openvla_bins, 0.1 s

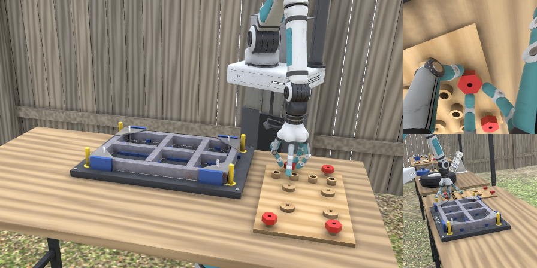R 307 99 1381, -2 94 35, 100 0 7, 43, tips 0 -29 147, 113 -37 129, 18 24 147, -18 24 147, -111 -36 131. Base. Camera 597, 2 -94 -35

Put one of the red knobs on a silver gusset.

128 128 128 128 128 128 54 128 128 128 128 128 128 128 128 128 128 128 128 128 128 128 128 128 128
